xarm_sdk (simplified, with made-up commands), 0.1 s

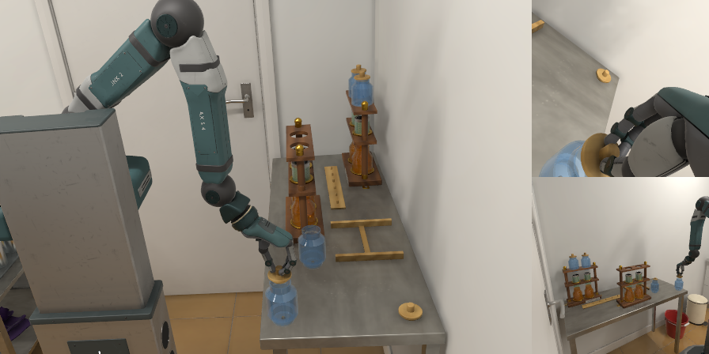R -27 -405 159, -1 -1 -100, -24 -97 1, 9, tips 15 34 124, 25 59 126, 7 56 125. Base. Camera -968 -463 847, 90 6 -43, 3 -100 -9
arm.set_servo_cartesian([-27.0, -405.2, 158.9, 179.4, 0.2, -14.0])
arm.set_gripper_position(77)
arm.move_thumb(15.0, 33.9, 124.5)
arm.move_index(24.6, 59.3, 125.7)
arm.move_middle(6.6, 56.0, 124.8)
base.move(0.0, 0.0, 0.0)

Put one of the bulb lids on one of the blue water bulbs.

arm.set_servo_cartesian([-27.2, -405.3, 156.9, 179.5, 0.1, -13.9])
arm.set_gripper_position(0)
arm.move_thumb(16.1, 41.5, 122.2)
arm.move_index(23.3, 51.9, 123.9)
arm.move_middle(6.5, 54.0, 123.8)
